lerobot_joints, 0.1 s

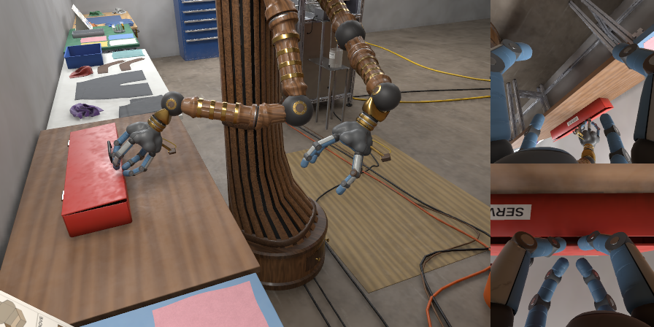R joints 35 34 110 115 -13 -57 -71, -249 -759 970, -49 -54 -68, 19 -84 52, 30, tips 0 -27 178, 28 -2 179, 0 22 176, -22 0 176. L joints -49 60 -34 27 65 -75 -169, 406 -547 990, -44 -39 -81, 70 -72 -2, 160, tips 0 89 179, 90 0 179, 0 -90 179, -90 0 179. Torso joints 529. Base. Camera 643 -1505 1599, -41 76 -51, 89 46 -3
{"right_j1.pos": 34.9, "right_j2.pos": 33.6, "right_j3.pos": 109.9, "right_j4.pos": 114.9, "right_j5.pos": -12.8, "right_j6.pos": -57.2, "right_j7.pos": -71.0, "right_grip.pos": 15, "right_thumb_x.pos": 0.0, "right_thumb_y.pos": -27.0, "right_thumb_z.pos": 178.4, "right_index_x.pos": 27.6, "right_index_y.pos": -1.8, "right_index_z.pos": 178.8, "right_middle_x.pos": -0.2, "right_middle_y.pos": 22.5, "right_middle_z.pos": 176.0, "right_ring_x.pos": -21.7, "right_ring_y.pos": 0.0, "right_ring_z.pos": 176.3, "left_j1.pos": -48.8, "left_j2.pos": 59.6, "left_j3.pos": -33.9, "left_j4.pos": 27.0, "left_j5.pos": 64.9, "left_j6.pos": -74.7, "left_j7.pos": -169.3, "left_grip.pos": 82, "left_thumb_x.pos": 0.0, "left_thumb_y.pos": 89.4, "left_thumb_z.pos": 178.5, "left_index_x.pos": 89.6, "left_index_y.pos": 0.1, "left_index_z.pos": 178.9, "left_middle_x.pos": 0.0, "left_middle_y.pos": -89.9, "left_middle_z.pos": 178.7, "left_ring_x.pos": -90.1, "left_ring_y.pos": 0.0, "left_ring_z.pos": 179.1, "t1.pos": 529.0, "forward.pos": 0.0, "left.pos": 0.0, "turn_left.pos": 0.0}

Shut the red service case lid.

{"right_j1.pos": 34.5, "right_j2.pos": 33.7, "right_j3.pos": 110.3, "right_j4.pos": 115.0, "right_j5.pos": -12.7, "right_j6.pos": -57.1, "right_j7.pos": -71.0, "right_grip.pos": 15, "right_thumb_x.pos": 0.0, "right_thumb_y.pos": -25.2, "right_thumb_z.pos": 176.4, "right_index_x.pos": 24.5, "right_index_y.pos": -0.5, "right_index_z.pos": 177.6, "right_middle_x.pos": -0.2, "right_middle_y.pos": 22.6, "right_middle_z.pos": 176.0, "right_ring_x.pos": -21.0, "right_ring_y.pos": 0.0, "right_ring_z.pos": 176.2, "left_j1.pos": -48.7, "left_j2.pos": 59.5, "left_j3.pos": -33.9, "left_j4.pos": 27.1, "left_j5.pos": 64.9, "left_j6.pos": -74.7, "left_j7.pos": -169.3, "left_grip.pos": 82, "left_thumb_x.pos": 0.0, "left_thumb_y.pos": 89.6, "left_thumb_z.pos": 178.5, "left_index_x.pos": 90.2, "left_index_y.pos": 0.1, "left_index_z.pos": 178.4, "left_middle_x.pos": 0.0, "left_middle_y.pos": -89.4, "left_middle_z.pos": 178.5, "left_ring_x.pos": -90.2, "left_ring_y.pos": 0.0, "left_ring_z.pos": 178.5, "t1.pos": 529.1, "forward.pos": -0.1, "left.pos": -0.1, "turn_left.pos": 0.0}
